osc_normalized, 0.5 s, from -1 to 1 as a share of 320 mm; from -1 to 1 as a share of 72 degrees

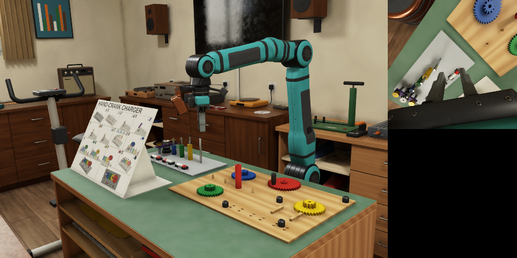R 676 7 164, 0 -2 -100, 50 86 -1, 31. Camera 1467 1043 446, -58 -79 -22, -80 60 -4

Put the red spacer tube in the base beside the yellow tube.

[0.085, 0.450, -0.042, 0.006, 0.002, 0.000, 0.38]
